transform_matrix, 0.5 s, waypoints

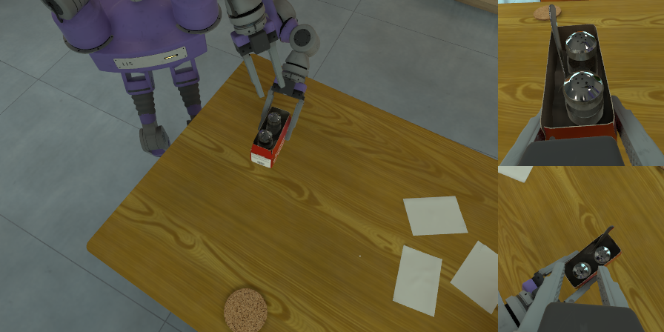R 447 290 1023, 35 22 -91, 18 -97 -16, 39. L 448 308 845, 64 -48 -60, -59 -80 0, 65. Camera 942 143 1608, -47 9 -88, 22 98 -2
right matrix: 0.917 0.182 0.354 0.447 0.107 -0.970 0.220 0.290 0.384 -0.163 -0.909 1.023; gripper: 0.039
left matrix: 0.485 -0.593 0.643 0.448 -0.356 -0.805 -0.475 0.308 0.799 0.002 -0.601 0.845; gripper: 0.065

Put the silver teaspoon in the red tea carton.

right matrix: 0.917 0.182 0.355 0.443 0.107 -0.970 0.220 0.287 0.384 -0.163 -0.909 1.038; gripper: 0.080
left matrix: 0.450 -0.669 0.591 0.460 -0.399 -0.743 -0.538 0.307 0.799 0.006 -0.602 0.791; gripper: 0.059
